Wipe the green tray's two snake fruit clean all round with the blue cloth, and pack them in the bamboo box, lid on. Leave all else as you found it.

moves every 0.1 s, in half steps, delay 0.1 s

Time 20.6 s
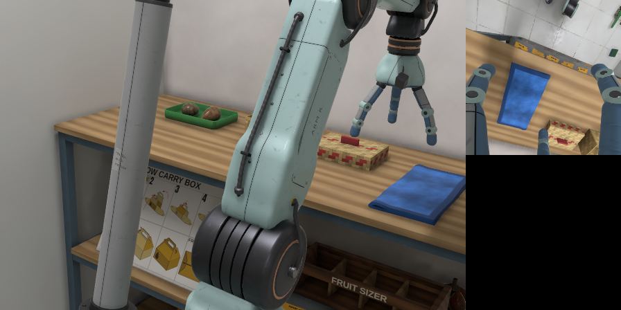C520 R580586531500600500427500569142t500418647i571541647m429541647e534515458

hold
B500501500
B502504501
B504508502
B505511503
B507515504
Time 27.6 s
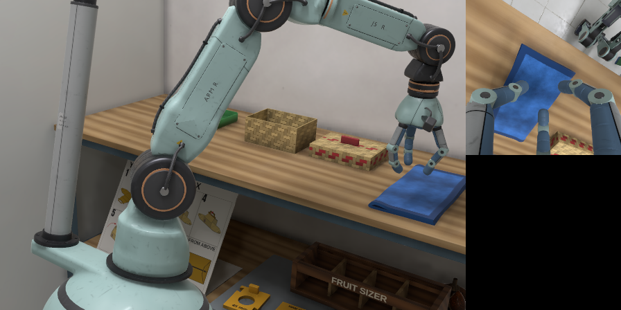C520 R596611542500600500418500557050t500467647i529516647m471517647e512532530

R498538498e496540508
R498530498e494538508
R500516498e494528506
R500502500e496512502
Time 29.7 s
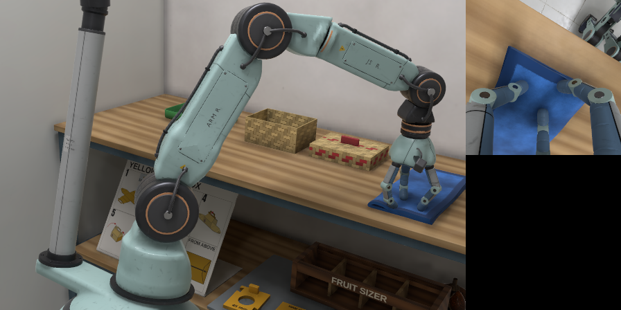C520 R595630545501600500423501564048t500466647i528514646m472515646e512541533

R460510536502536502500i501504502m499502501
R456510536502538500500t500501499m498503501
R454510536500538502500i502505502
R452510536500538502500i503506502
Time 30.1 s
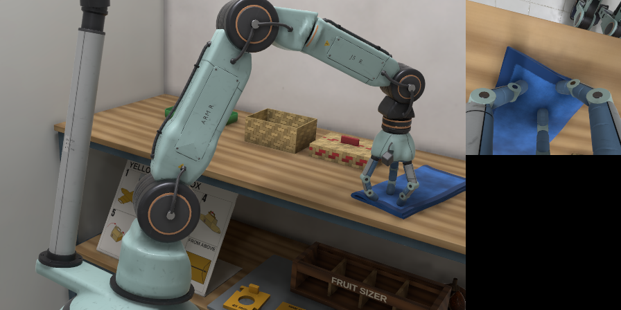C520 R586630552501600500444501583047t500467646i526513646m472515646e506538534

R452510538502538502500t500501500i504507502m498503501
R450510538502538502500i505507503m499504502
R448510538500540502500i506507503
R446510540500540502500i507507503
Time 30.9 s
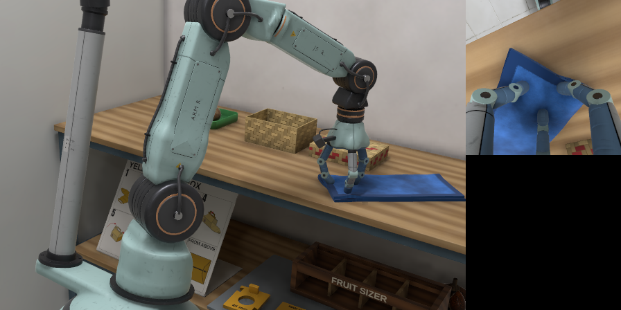C520 R564630568501600500498500600048t500468647i526516646m470516647e492534533

R436512546502538502500t500499500i510507502
R432512548502538502500m501503500
R430512550500538502500i510505502m501502500
R428512553500538502500
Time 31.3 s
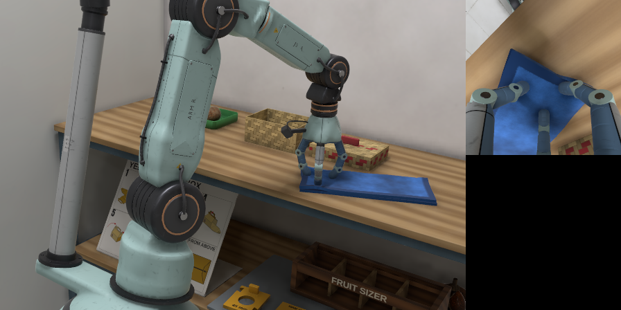C520 R550630578502600500526499596050t500468646i528518646m471518647e486532530

R426512555500536504500t500498501
R424512555500532504500i510504503m501500500
R426512555500528502500
R426514555500526502500i510503503
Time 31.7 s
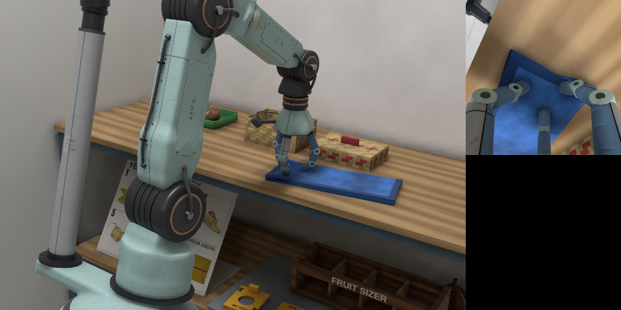C520 R534630590501600500549499587050t500468647i528518646m472518647e484531529

R426514555500522502500t500498501m500499501
R424514557500516502500t500497501
R424514557500512502500i510503503
R426514555i510502503m500499500
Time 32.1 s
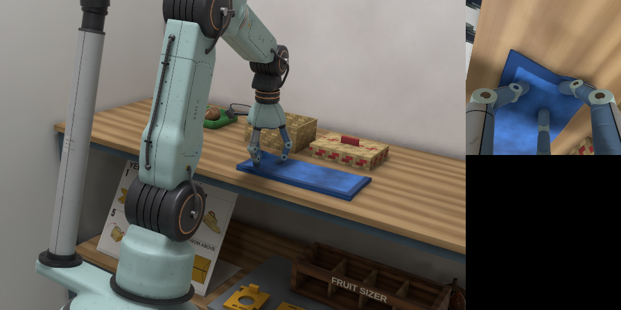C520 R519630602501600500560499580050t500468647i528518647m471517647e485532530

R424514555
R424514555500502502500
R424514553t500497500
R430516548i510502502
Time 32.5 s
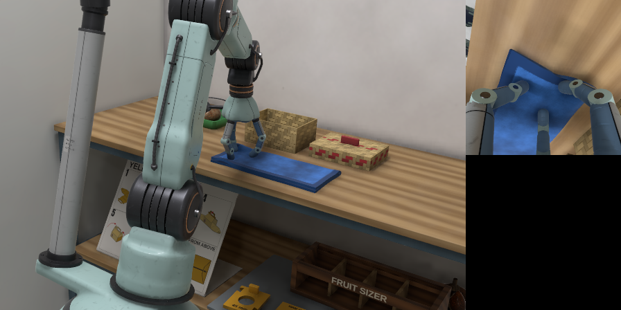C520 R503630613501600500561499579050t500467647i528517647m471516647e486533535

R442516540
R464514526
R484514510t500498501
Ri511503502
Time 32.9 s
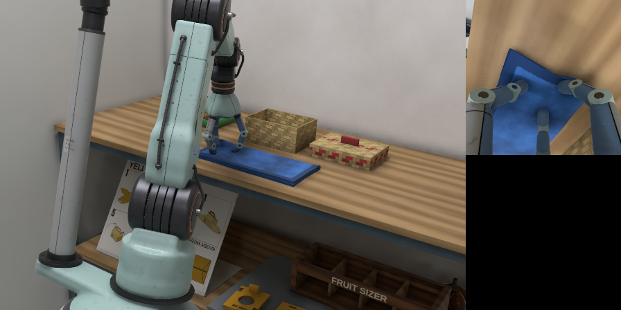C520 R495630619501600501561499579050t500466646i528516646m471516646e485534538

hold
hold
R498482502
R502450502i510502503
R524430502t500500501i504501501
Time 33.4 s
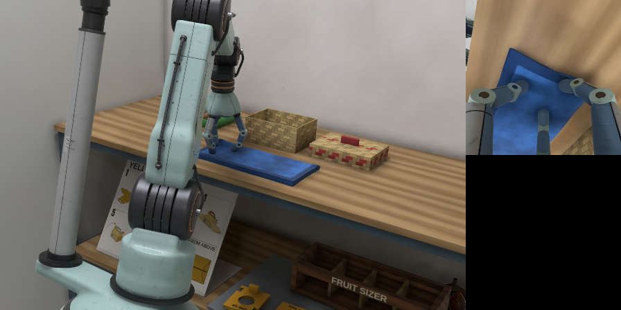C520 R495627619500600500561499579056t500465647i536518648m472517647e485534537

R552426500500498500500t500502500i494498499
R578442503i491498498
R596462505i492498498
R606476505498498500500i495499499
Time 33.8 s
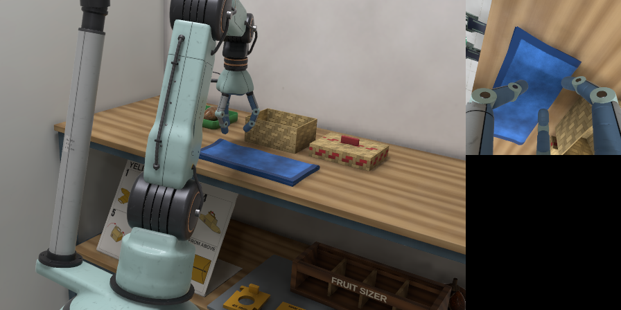C520 R508613619500600501560500580053t500467647i532517648m471517647e487534537

R608486503
R608492503500498498500
R608494505
R606498505
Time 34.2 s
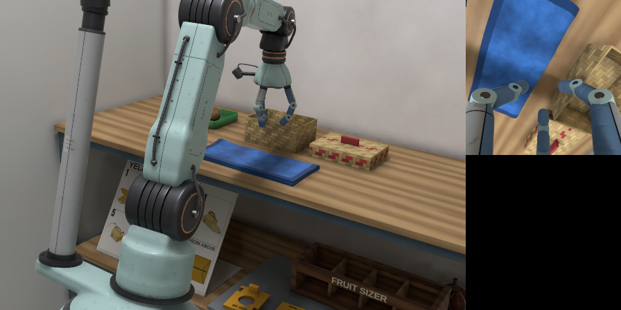C520 R532609620500600500559500581050t500467647i529517647m471517647e493538545

R608500505500498498500
R608498503
R606496503500498498500
R608494505
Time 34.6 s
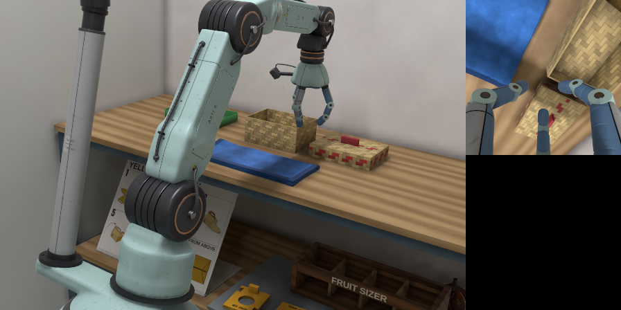C520 R556609621500600500558500581050t500467647i529517647m471517647e504546553

R606492505500498498500
R592492503
R570492502
R540496502
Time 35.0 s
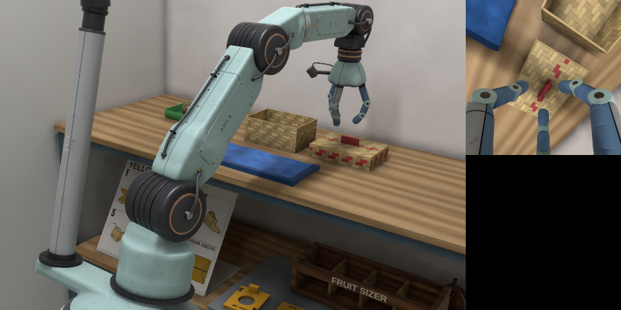C520 R577607622500600500557500582050t500467647i529517647m471517647e519559561

hold
hold
hold
R500526500t500506500i495497500m505497500
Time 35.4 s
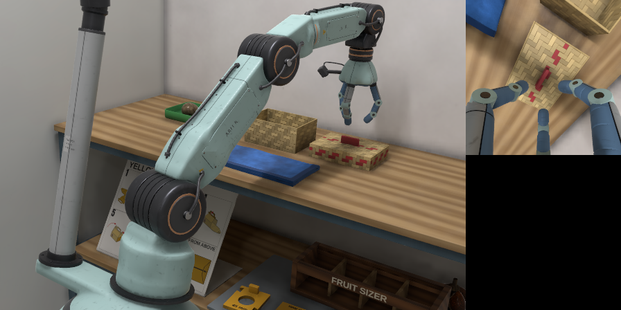C520 R580607622500600500557500582050t500467647i529517647m471517647e520560561

R500550500500498500500
R500556500500498502500t500506500i495497500
R500552500t500506500i495497500m505497500
R502542500t500506500i495497500m505497500
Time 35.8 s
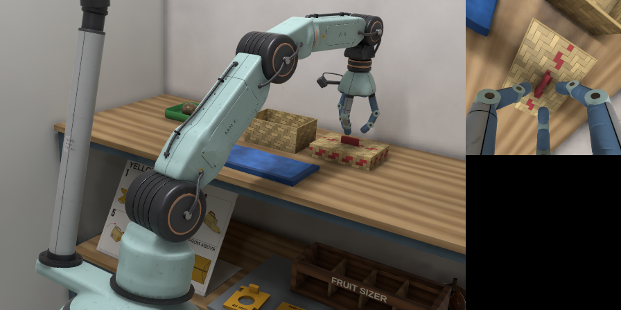C520 R580617622499600500556501583039t500473647i524514647m476514647e519559561

R500530500t500506500i495497500m505497500
R500516500t500506500i495497500m505497500
Rt500506500i495497500m505497500
Rt500506500i495497500m505497500
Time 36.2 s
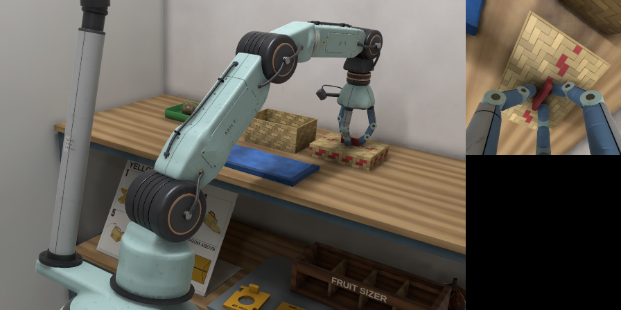C520 R580622622499600500556500583025t500480647i518511647m481511647e519559561

Rt500506500i495497500m505497500
Rt500506500i495497500m505497500
Rt500506500i495497500m505497500
R500504500t500501499i499499499m505497499
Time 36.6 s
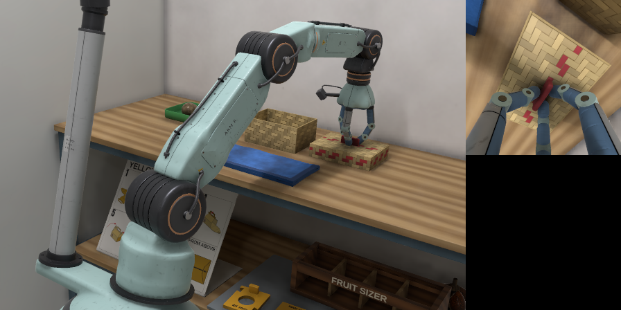C520 R580622622499600500556500583014t500486648i514508647m486508647e519559561

Rm506496499
Rm506496499
Rm505496499
Rm505496499
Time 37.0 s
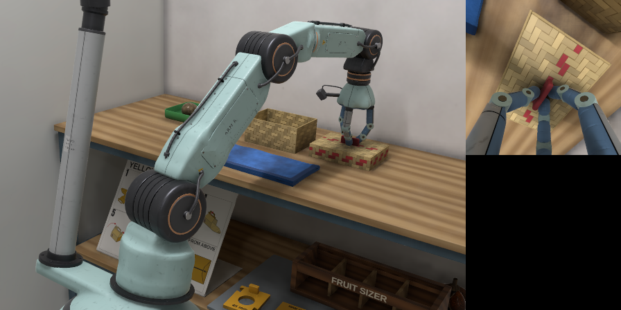C520 R580622622500600500556500583011t500485647i513508646m492507647e519559561

Rm505496499
Rm502497499
Rt500507497i493496497m508494495
Rt500513494i486492492m514490490
Rt500517491i482490488m518488486
R500502502i486491491m515487488
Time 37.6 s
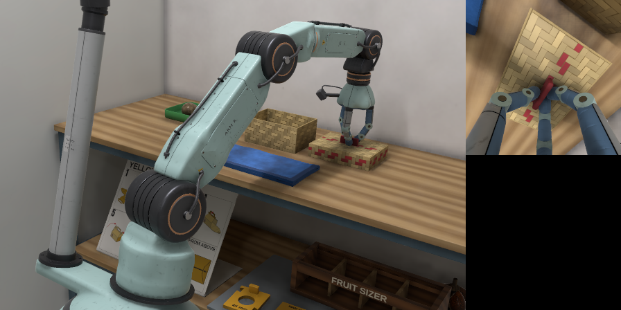C520 R580622622500600500556500583005t500487646i508506645m496506646e519559561

R500498502i488491492
R496478496i487491491m514487489
R490456486
R480456472
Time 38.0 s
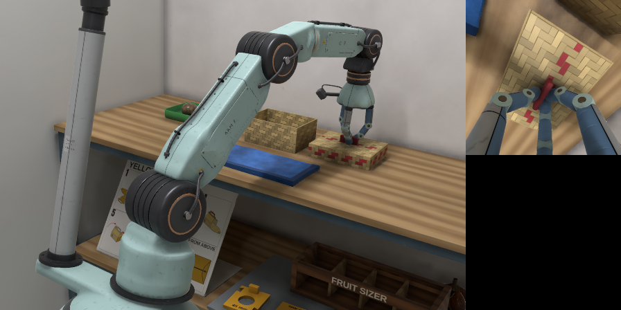C520 R580619621499600500556501583004t500487646i508506644m497506645e518557559

R476470466500500498500
R484484478
hold
R500500500m513486489
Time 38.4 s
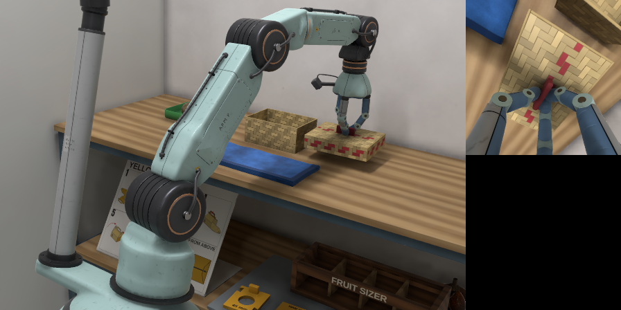C520 R576613616500600500556500583003t500487646i508506644m497506645e513551555

hold
R496498494
R484492472
R468484446498502500500
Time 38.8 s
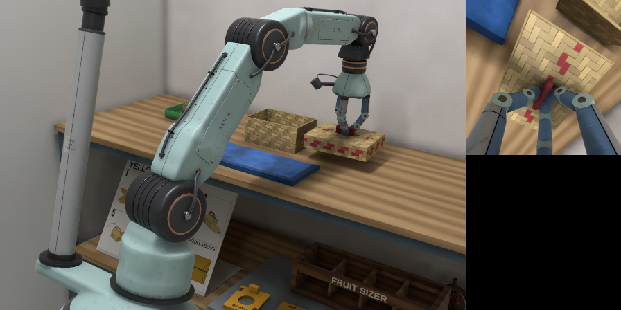C520 R575613615500600500556500583003t500487646i508506644m496505645e511549553

R455476426498502498500
R449476420496500498500m512486490
R445474416496500498500
R443476424496502498500
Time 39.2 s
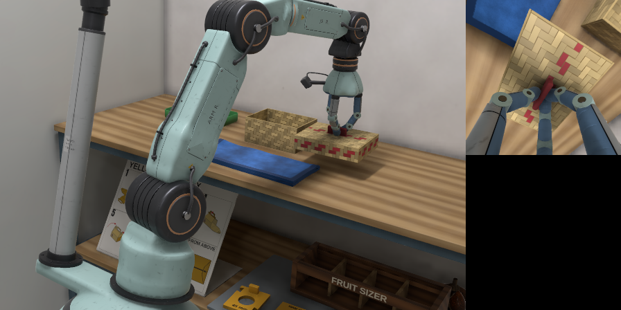C520 R565608598502600498557500582003t500487646i508506644m496505645e497537540

R426482447496502500500
R412490477496502500500
R408500513496500500500
R410508541496500500500
